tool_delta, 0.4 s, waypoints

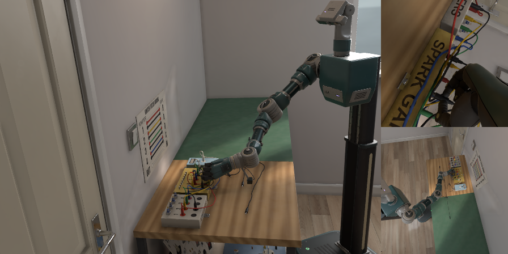R -7 782 1514, -76 30 57, -60 1 -80, 0, tips 18 35 107, 19 55 108, 7 44 64, -10 43 57, -22 41 53. Base. Camera 851, -3 34 94, 100 8 0

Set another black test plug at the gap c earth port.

R505499502500500500501t500510495i502491495m500500499r500500499l500500499 B500500500
